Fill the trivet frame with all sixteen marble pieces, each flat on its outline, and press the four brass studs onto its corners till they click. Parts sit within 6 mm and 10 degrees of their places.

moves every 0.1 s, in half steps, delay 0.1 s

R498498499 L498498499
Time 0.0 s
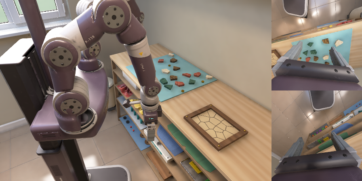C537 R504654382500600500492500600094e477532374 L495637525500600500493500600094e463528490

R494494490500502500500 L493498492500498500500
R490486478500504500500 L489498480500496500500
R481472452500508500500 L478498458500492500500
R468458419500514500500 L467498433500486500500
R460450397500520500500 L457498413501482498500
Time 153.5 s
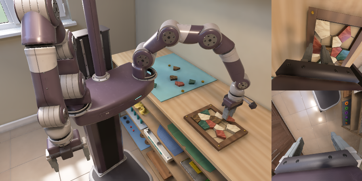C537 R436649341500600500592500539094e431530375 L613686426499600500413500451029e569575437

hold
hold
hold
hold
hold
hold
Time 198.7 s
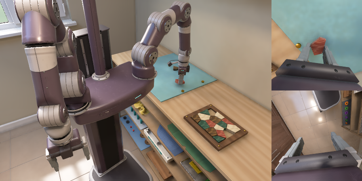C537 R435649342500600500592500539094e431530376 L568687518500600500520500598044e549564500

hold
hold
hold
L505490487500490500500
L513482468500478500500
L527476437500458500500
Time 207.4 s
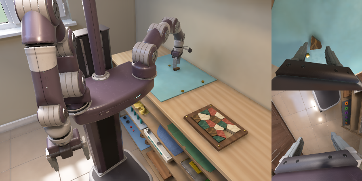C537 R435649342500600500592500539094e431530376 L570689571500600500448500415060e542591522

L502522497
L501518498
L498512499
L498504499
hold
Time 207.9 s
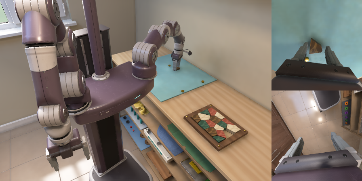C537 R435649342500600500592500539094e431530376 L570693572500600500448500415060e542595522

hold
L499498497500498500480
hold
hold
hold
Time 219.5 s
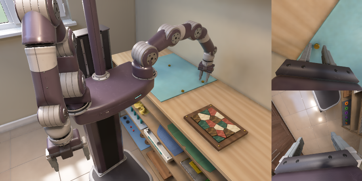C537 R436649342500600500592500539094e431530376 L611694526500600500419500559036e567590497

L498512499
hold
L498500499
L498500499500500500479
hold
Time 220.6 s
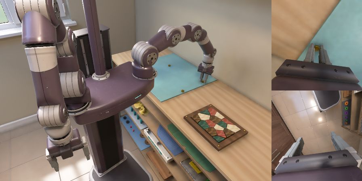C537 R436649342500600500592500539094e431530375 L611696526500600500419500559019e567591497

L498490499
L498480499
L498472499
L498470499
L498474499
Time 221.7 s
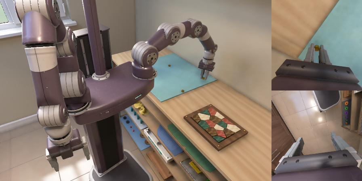C537 R436649342500600500592500539094e431530376 L611689526500600500419500559019e566586497

L504478465500512500500
L508470433500524500500
L512466403500534500500
L515468384500540500500
L518474376499544502500
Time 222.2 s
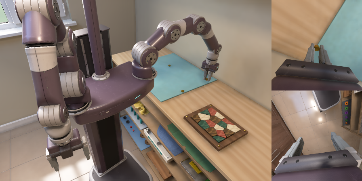C537 R435649342500600500592500539094e431530375 L614682507501600501436500577019e568575485

L519486375499546502500
L519494375497546501500
L519498375497546501500
L518498376498546499500
L517498374498546499500
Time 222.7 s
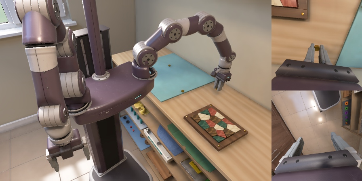C537 R436649342500600500592500539094e431530376 L619680477500600501470499595019e572571465

L516498375500544500500
L517498374500546500500
L518498376497546501500
L519498377497546501500
L518502376498546499500
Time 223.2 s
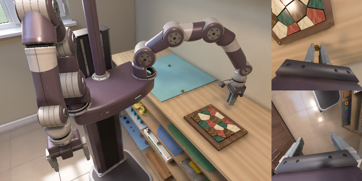C537 R436649342500600500592500539094e431530376 L625680443499600501512499599019e574575445

L518510376498544499500
L517520381498544499500
L514528400498536499500
L509532427498526499500
L505528459498516499500
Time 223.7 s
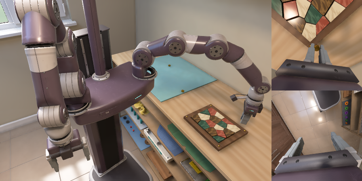C537 R436649341500600500592500539094e431530376 L630685413499600501548500588019e576588430

L502520485
hold
hold
L497498501
hold
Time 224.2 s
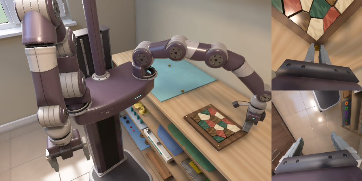C537 R436649342500600500592500539094e430530376 L630689410500600500552500586019e576591428

hold
hold
hold
L498498503
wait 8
L497498501500500500490
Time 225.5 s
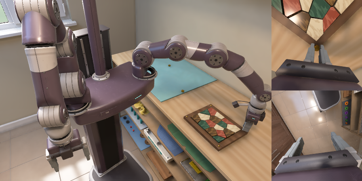C537 R436649342500600500592500539094e431530376 L630689410500600500552500586019e576592429

L498504499
L498508499
L497508501
L499506502
L499506502
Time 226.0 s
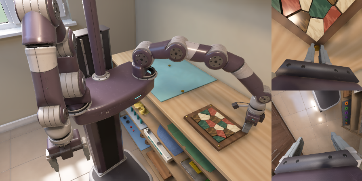C537 R436649342500600500592500539094e431530376 L630692410500600500552500586019e576594428

L497508501
L497510501
L498510499
L497512501
L497514501
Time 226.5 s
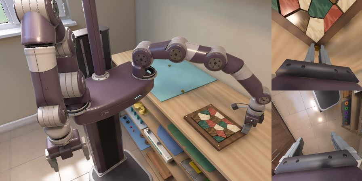C537 R435649342501600500592500539094e431530376 L630693410500600500552500586019e577595428

L497514501500502500500
L500500500500500500500
hold
hold
hold
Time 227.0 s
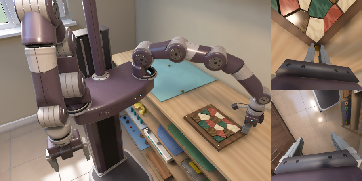C537 R435649342500600500592500539094e431530376 L630693410500600500552500585019e576595428

hold
hold
L498500499500502500514
L497500501500502500506
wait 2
L497490501
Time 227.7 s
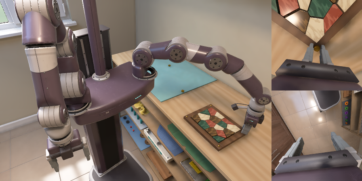C537 R436649342500600500592500539094e431530376 L630693410500600500553500585025e576595428

L497480501
L497464501
L497444501
L497446501
L497470501
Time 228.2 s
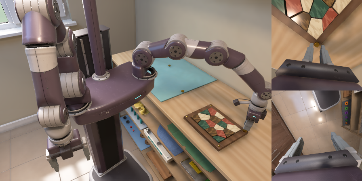C537 R436649342500600500592500539094e431530376 L630683410500600500553500585025e575587429

hold
L497498501
hold
hold
hold
B496501500
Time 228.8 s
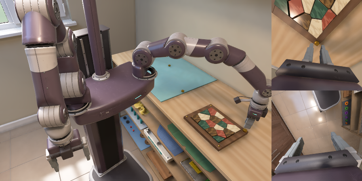C537 R436649342500600500592500539094e430530376 L630682410500600500553500585025e575586429

B484504500
B469507500
B458509499
B454510499
B458510500
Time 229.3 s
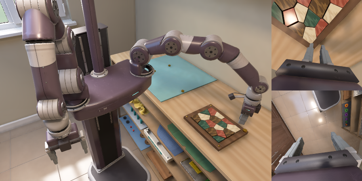C537 R429649355500600500592500539094e423530392 L624682423500600500553500585025e568585444

B471507500
hold
hold
hold
hold
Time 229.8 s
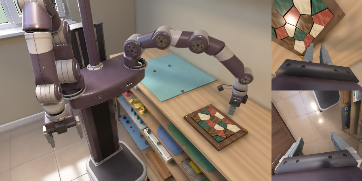C537 R425649364500600500592500539094e420530398 L620683431500600501553500585025e565586451

hold
hold
hold
hold
hold
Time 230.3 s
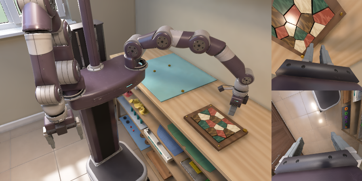C537 R425649364500600500592500539094e420530398 L619682432500600500553500585025e565586451

hold
L489494515500498500511
L478492531
L459490560500496500500
L442488582500492500500
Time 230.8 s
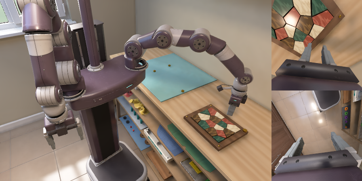C537 R425649364500600500592500539094e420530398 L617682436500600500552500585036e563579454

L432488599500490500500
L427492608500490500500
L424496609501490503500
L425498607501488503500
L427498608502488501500
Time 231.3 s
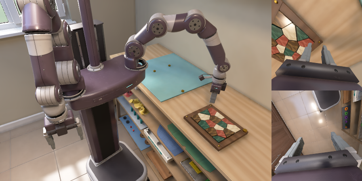C537 R425649364500600500592500539094e420530398 L598680463500600500544500590036e557564470

L427498608502490501500
L424500609502490501500
L424500609502490501500
L427500608502490501500
L426500610501488503500
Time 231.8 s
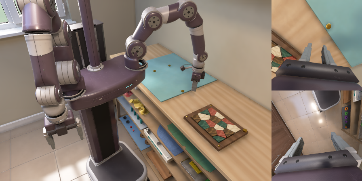C537 R425649364500600500592500539094e420530398 L578680492501600499535500594036e549558489

L426500610501488503500
L426498610502490501500
L424498609503490502500
L427498608503490502500
L426500610502490501500
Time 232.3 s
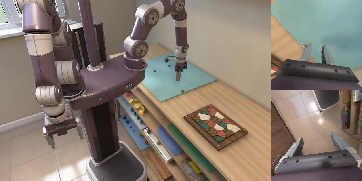C537 R425649364500600500592500539094e420530398 L558680521500600499525501597036e537556510

L426500610502488501500
L426498610503488502500
L426500610503490502500
L427510608502490501500
L430520603502490501500
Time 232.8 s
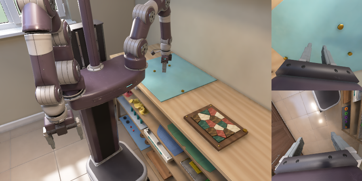C537 R425649364500600500592500539094e420530398 L536681552501600499515501599036e522559528

L441528588502492504500
L455532567502494504500
L475526536
L489518515
L498508503
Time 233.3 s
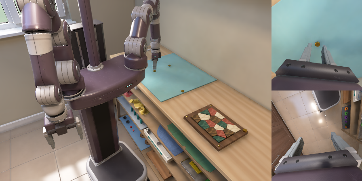C537 R425649365501600500592500539094e420530398 L526688567500600499511501599036e515568538

hold
hold
hold
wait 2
L502498497
hold
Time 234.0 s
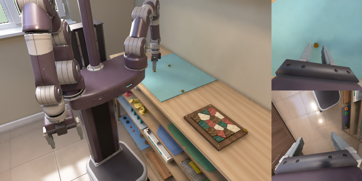C537 R425649364500600500592500539094e420530398 L526689567500600500511500599036e516568538

hold
hold
L502508497501498498500
L506518494
L505522496
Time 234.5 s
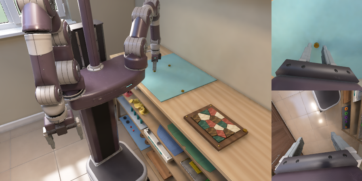C537 R425649364500600500592500539094e420530398 L527691566500600500510500600036e516570538

L502522497
L499518497
L499512497
L498504499
L498500499
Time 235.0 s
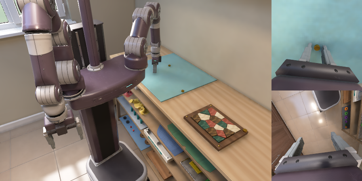C537 R425649364500600500592500539094e420530398 L527695566500600500510500600036e517573540

L499500497500500500479
hold
hold
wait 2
L498498499500500500494
L500496500
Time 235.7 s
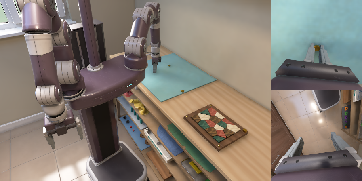C537 R425649364500600500592500539094e420530398 L527696566500600500510500600019e517574540

L501494498
L499490497
L499480497
L499472497
L499472497
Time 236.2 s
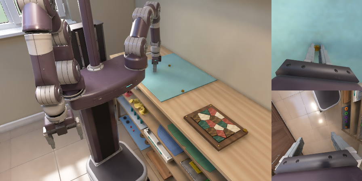C537 R425649364500600500592500539094e420530398 L527693566500600500510500600019e516570539

L499474497
L499484497
L501492498
hold
hold
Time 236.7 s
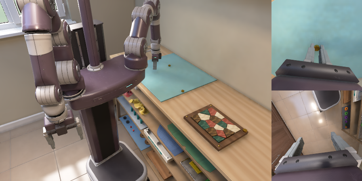C537 R425649364500600500592500539094e420530398 L527688566500600500510500600019e516568537

hold
L505490487500508500500
L516480472500518500500
L532472447500536500500
L549468422500554500500
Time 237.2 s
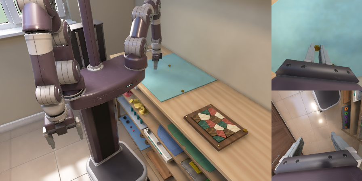C537 R425649364500600500592500539094e420530398 L530686562500600500520500598019e519564533

L557470404500564500500
L558476395498568499500
L554488388498570499500
L549496390498570499500
L547500386498570499500
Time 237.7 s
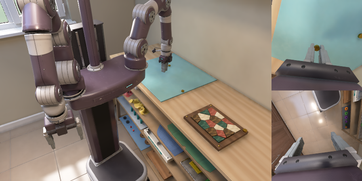C537 R425649364500600500592500539094e420530398 L545680536500600501572500569019e531556517

L543500384498570499500
L538498381498570499500
L534498379497570501500
L532500380497570501500
L526500381498568499500
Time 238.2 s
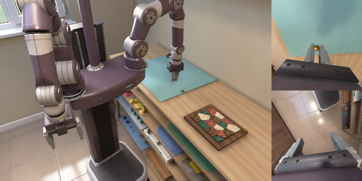C537 R425649364500600500592500539094e420530398 L556680505499600501599500510019e542554495

L522498381498570499500
L518498379497570501500
L512500378497570501500
L508500380496570500500
L505500383496568500500
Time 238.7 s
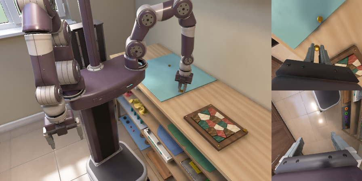C537 R425649364500600500592500539094e420530398 L562680470500600501582501442019e545554471

L502502384497570501500
L498510386498570499500
L495520391498566499500
L495526412497554501500
L494530434497542501500
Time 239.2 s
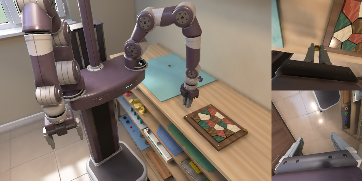C537 R425649364500600500592500539094e420530398 L562684442500600501535501406019e544559450

L496526463497524501500
L498518487498510499500
L498510499
L499502502498500499500
hold
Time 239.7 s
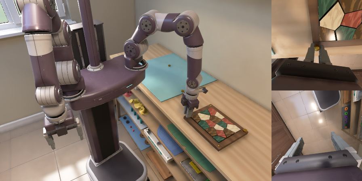C537 R425649364500600500592500539094e420530398 L562689437500600500523500403019e545564446

hold
hold
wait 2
L498500503
hold
hold
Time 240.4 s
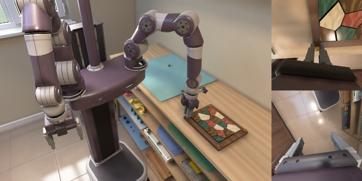C537 R425649364500600500592500539094e420530398 L562689437500600500524500403019e545564447

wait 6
L499500502500500500490
L500504500
L500508500
L500508500
L500508500
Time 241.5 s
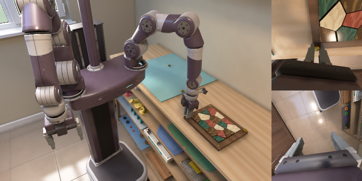C537 R425649364500600500592500539094e420530398 L562691437500600500524500403019e546565446

L499508502
L499510502
L499510502
L499498502
hold
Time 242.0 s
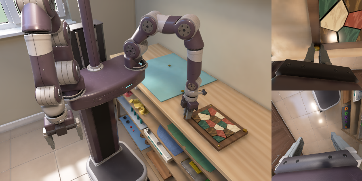C537 R425649364500600500592500539094e420530398 L562692437500600500524500403019e547567446

hold
hold
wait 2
L500498500500500500514
L500498500500500500506
hold
